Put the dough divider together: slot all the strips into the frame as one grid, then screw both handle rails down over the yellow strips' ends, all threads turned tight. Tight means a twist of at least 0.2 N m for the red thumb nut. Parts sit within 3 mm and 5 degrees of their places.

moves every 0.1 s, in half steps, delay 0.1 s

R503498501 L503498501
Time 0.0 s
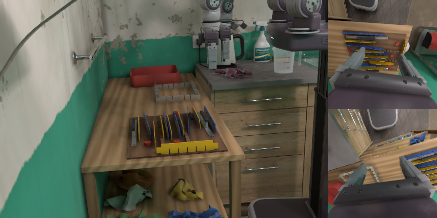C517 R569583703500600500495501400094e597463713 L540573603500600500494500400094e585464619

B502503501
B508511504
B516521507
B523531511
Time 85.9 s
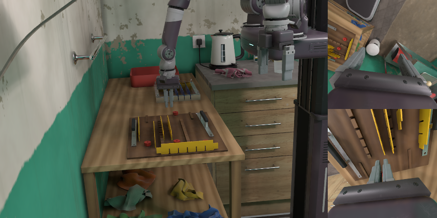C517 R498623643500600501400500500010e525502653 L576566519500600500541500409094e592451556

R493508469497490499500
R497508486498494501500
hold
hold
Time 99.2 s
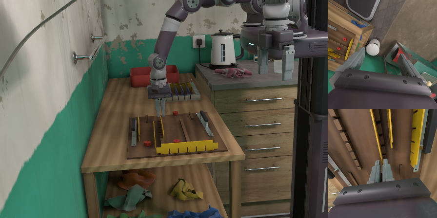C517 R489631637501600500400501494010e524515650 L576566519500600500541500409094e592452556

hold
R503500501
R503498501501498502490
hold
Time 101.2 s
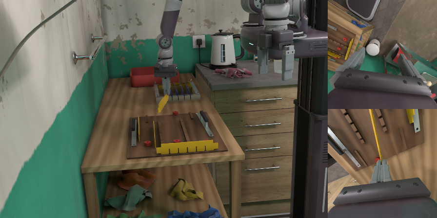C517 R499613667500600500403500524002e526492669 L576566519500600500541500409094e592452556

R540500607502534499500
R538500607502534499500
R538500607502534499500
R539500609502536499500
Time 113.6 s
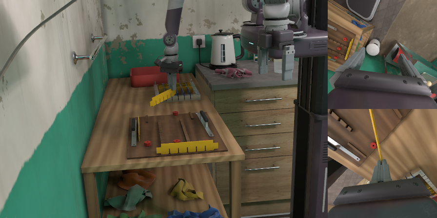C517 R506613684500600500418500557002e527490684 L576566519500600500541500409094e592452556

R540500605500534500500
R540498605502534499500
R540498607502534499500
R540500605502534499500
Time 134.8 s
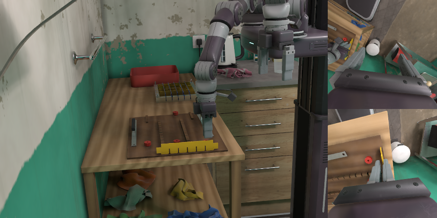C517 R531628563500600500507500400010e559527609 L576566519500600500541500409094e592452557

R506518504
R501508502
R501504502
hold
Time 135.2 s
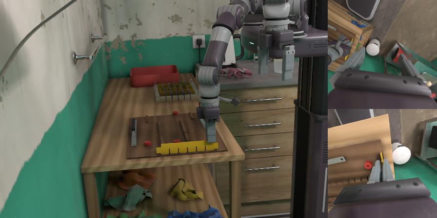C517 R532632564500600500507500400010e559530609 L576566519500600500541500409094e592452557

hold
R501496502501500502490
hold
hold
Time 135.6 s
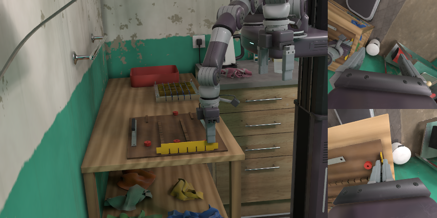C517 R532632564500600501507501400002e559530609 L576566519500600500541500409094e592452557

hold
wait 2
R503484501
R501466502
R501440504
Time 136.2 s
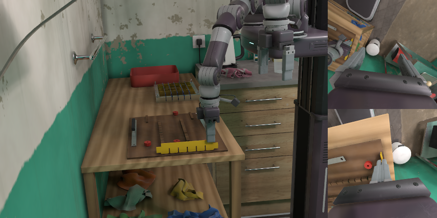C517 R532631563499600501507501400002e559529609 L576566519500600500541500409094e592452557

R503422508
R502422523
R502438546
R500466577
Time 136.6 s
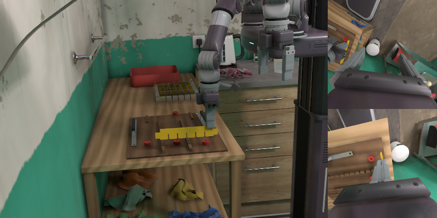C517 R532615566499600500507500400002e559508610 L576566519500600500541500409094e592452557

R499488598
R499498609
R499498615
R499500617
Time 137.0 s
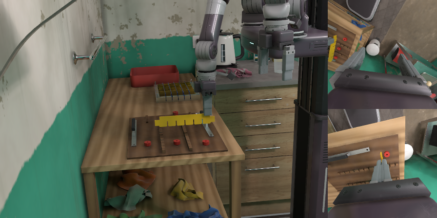C517 R532613584499600500507500400002e556498616 L576566519500600500541500409094e592452557

R499500617
R499500617
R499500617
R500500619
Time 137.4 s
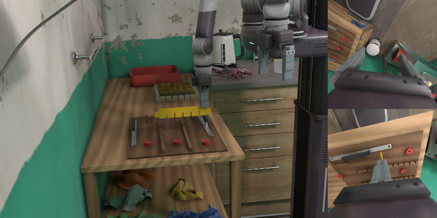C517 R532613608500600500507500400002e550491626 L576566519500600500541500409094e592452557

R501500616
R500500619
R500500619
R500500619
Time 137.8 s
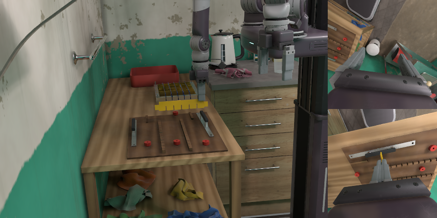C517 R532613632500600500507500400002e543487639 L576566519500600500541500409094e592452557

R499500615
R497498616
R497498616
R498498618
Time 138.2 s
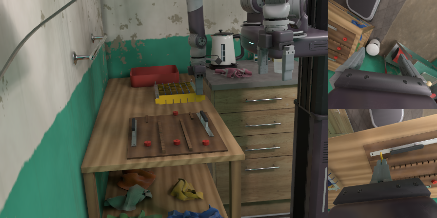C517 R532613657500600499507499400002e537486658 L576566519500600500541500409094e592452557

R498498618
R498498618
R499500615
R499500615
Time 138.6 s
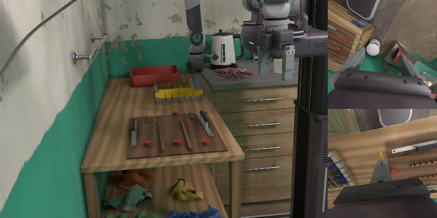C517 R532613684500600499507499400002e538487686 L576566519500600500541500409094e592452557

R498498618
R496496618
R496496618
R494496619
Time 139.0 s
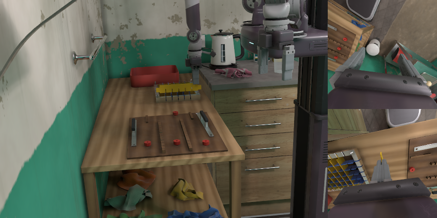C517 R533613708500600500507500400002e539487707 L576566519500600500541500409094e592452557

R494498619
R495500617
R499506609
R503524584
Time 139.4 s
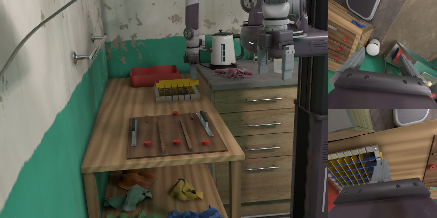C517 R532613729500600499507499400002e543488720 L576566519500600500541500409094e592452557

R501542557
R501542532
R500530513
R501514502
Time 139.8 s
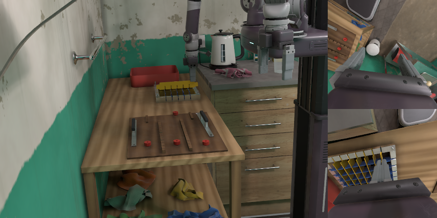C517 R532621743500600500507500400002e545498729 L576566519500600500541500409094e592452557

R502504499
hold
hold
hold
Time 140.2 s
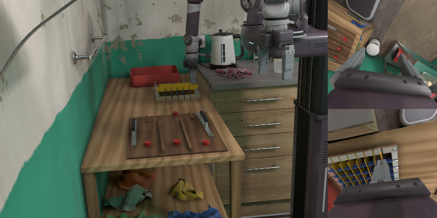C517 R532623743500600500507500400002e545499729 L576566519500600500541500409094e592452557

hold
R499498498
hold
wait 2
R499508498
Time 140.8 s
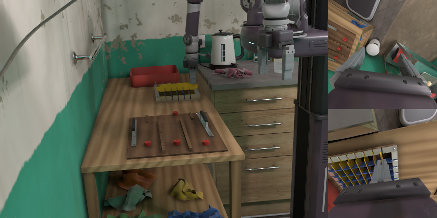C517 R532623743500600500507500400002e545499729 L576566519500600500541500409094e592452557

R499518496
R501526497
R501530497
R502532499
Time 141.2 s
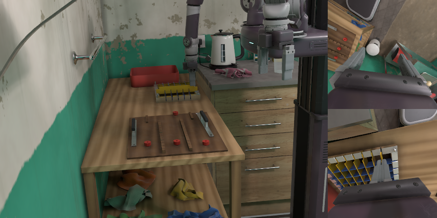C517 R532626742500600500507500400002e544502729 L576566519500600500541500409094e592452557

R502532499e491530510 Le501500502
R502526499
R500518500
R500508500
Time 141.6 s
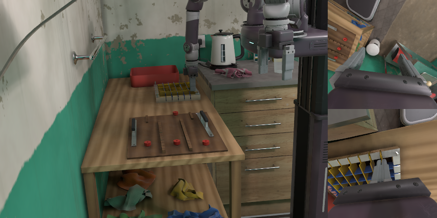C517 R532634742500600500507500400002e543509731 L576566519500600500541500409094e592452557

hold
hold
hold
hold
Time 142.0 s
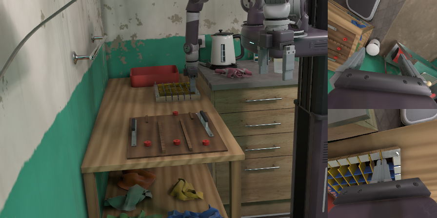C517 R532634742500600500507500400002e543509731 L576566519500600500541500409094e592452557

R500502500
hold
hold
R500502500500500500510
R500502500500500500508
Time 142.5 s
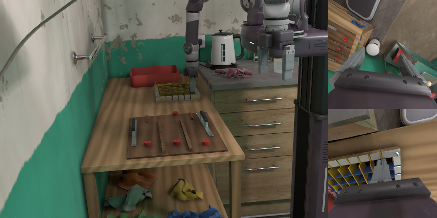C517 R532634742500600500507500400003e543509731 L576566519500600500541500409094e592452557

hold
hold
R502490499
R502478499
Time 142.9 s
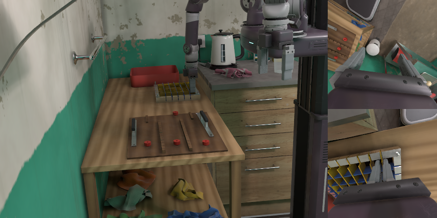C517 R531634742500600500507500400010e543509731 L576566519500600500541500409094e592452557

R504460492500502500516
R503444480500508500500
R502448459500516500500
R504470433500526500500
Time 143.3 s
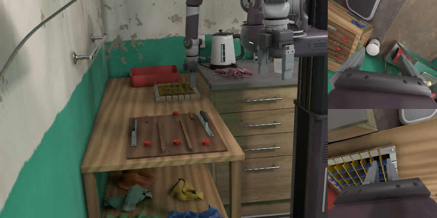C517 R532624738500600500501500400026e542499727 L576566519500600500541500409094e592452557

R503490414498534501500
R503498408498536501500e483494436 Le498500501
R504498405498536501500e498498422 Le499500498
R502496406498538501500
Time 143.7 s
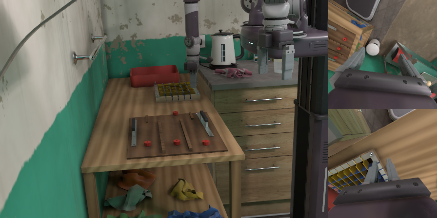C517 R532623719500600501475500403026e539496714 L576566519500600500541499409094e592452557

R503496408498538501500
R502498406497536499500
R502498406497536499500
R500498406498536501500
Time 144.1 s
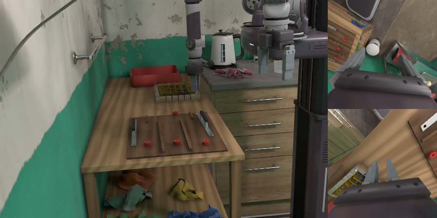C517 R533623699500600501450501413026e540496696 L576566519500600500541500409094e592452557

R500500406498538501500
R502500406498538501500
R504498403496538501500
R504498403496536501500
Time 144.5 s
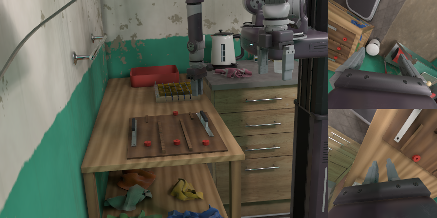C517 R533623679500600501428501431026e541496678 L576566519500600500541500409094e592452557

R502498406498536501500
R502498406498538501500
R502498406496538501500
R502500406496536499500
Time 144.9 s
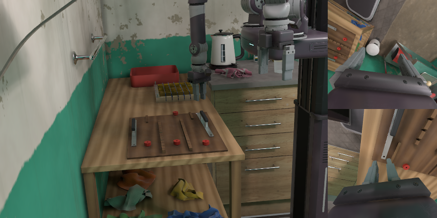C517 R534622659500600501412500453026e542496661 L576566519500600500541500409094e592452557

R502500404497536499500
R502500406497536499500
R503498414498534501500
R503498425498530501500
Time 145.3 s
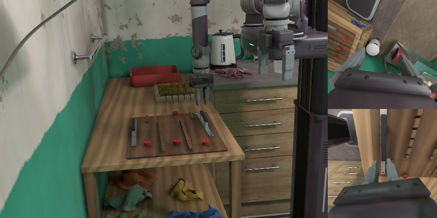C517 R534623642500600501403500475026e541496647 L576566519500600500541500409094e592452557

R503502444496522501500
R502506465496514499500
R500506483497506499500
hold
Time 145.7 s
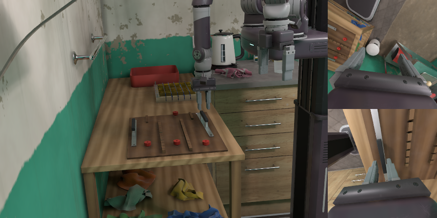C517 R535624631500600500401500489026e542497636 L576566519500600500541500409094e592452557

hold
hold
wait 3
R501498504
hold
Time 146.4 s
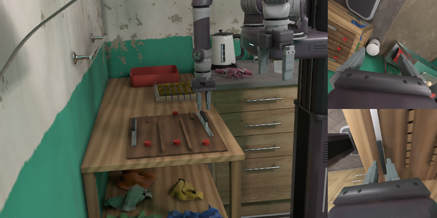C517 R534624631500600500401500489026e542497636 L576566519500600500541500409094e592452557

hold
hold
R501508504
R501518504
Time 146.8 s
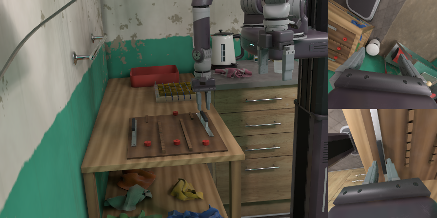C517 R534624631500600500401500489026e542498636 L576566519500600500541500409094e592452557

R501526504500502500500
R501528504
R501526504
R501522502
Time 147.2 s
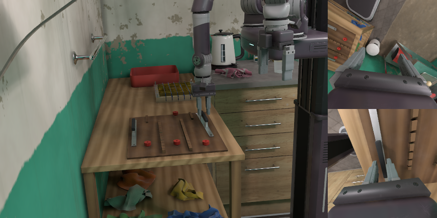C517 R534630632500600500400500490026e541504636 L576566519500600500541500409094e592452557

R503514501
R503508501
hold
hold
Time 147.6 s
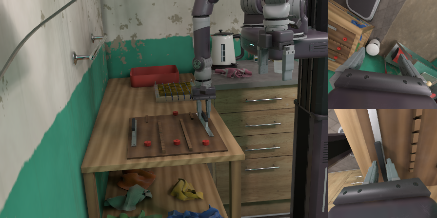C517 R534633631500600500400500490026e541506636 L576566519500600500541500409094e592452557

R501498502501500502481
hold
hold
hold
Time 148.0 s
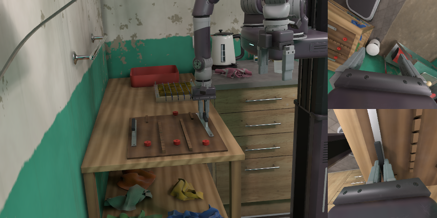C517 R534633631500600501400500490013e542506636 L576566519500600500541500409094e592452557

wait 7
R503484503
R503468503
R501442502
R501420504
